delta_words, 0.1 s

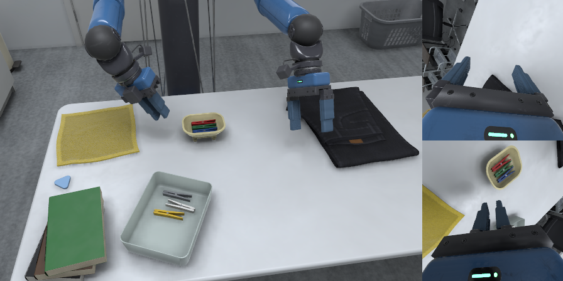R -130 570 691, 48 88 -1, 86 -47 -22, 18. L 241 553 622, 9 80 -60, -47 56 68, 94. Camera 692, 0 70 72, 100 0 0

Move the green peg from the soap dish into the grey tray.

R right 23 down 12 away 12 tipaway 14 cw 20 tipright 3 L right 0
